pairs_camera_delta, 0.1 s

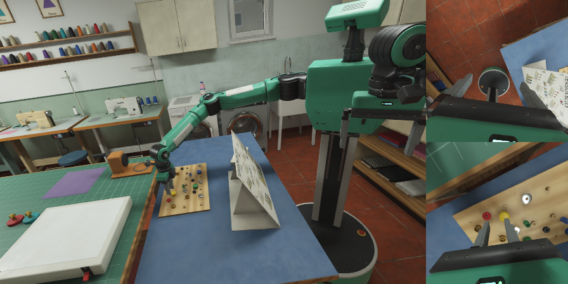R -213 235 1013, 13 89 44, 18 -46 87, 33. L 370 8 468, 13 89 44, -86 -12 50, 110. Base. Camera 1511, -12 -89 -44

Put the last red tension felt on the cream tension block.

R: position x=-12 y=+23 z=-14 rotation rx=+0.1 ry=-0.3 rz=+0.5 | L: position x=+0 y=+0 z=+0 rotation rx=-0.1 ry=+0.0 rz=+0.0 | base forward=+0 left=+0 turn_left=+0.0
